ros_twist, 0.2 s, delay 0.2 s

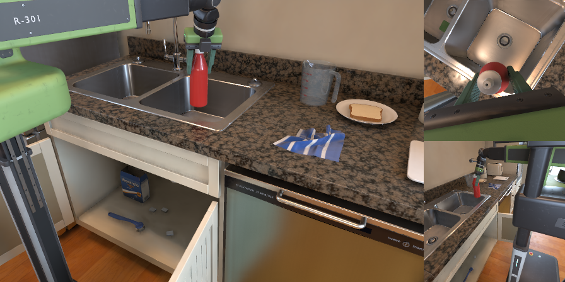R 162 677 1074, -29 23 -93, 72 70 -5, 56. Camera 729 -215 1417, -43 74 -51, 87 50 0

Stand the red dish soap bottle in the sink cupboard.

twist: {linear: {x: 0.041, y: -0.228, z: -0.001}, angular: {x: 0.00, y: 0.03, z: 0.73}}
gripper: {position: 0.054}
